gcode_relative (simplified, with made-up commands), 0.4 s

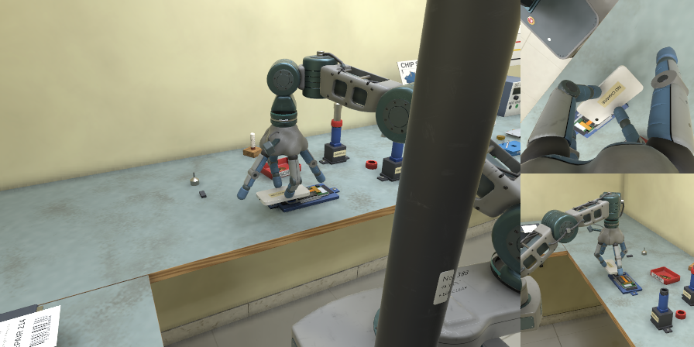R 477 77 67, 0 0 -100, 100 9 0, 38, tips 0 -27 157, 108 0 151, 0 30 158, -105 0 153. Base. Camera -247 356 465, 87 -26 -42, -30 -95 -3

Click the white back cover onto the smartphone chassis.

G91 G1 X30.9 Y-63.0 Z-7.8 A0.0 B0.0 C0.0 S23.1
M100 (index) -1.5 0.0 0.2
